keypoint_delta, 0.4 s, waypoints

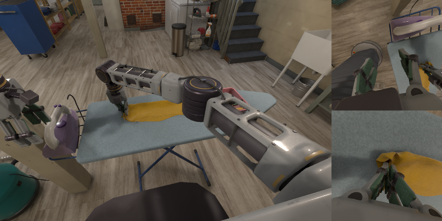R -213 534 527, 10 100 0, 99 -9 14, 3. L -381 336 254, 0 100 1, -26 -1 97, 70. Camera 1446, 0 71 70, 100 0 0

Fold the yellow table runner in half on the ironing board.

R504461500497499500488501498 L500500499500499501500500501
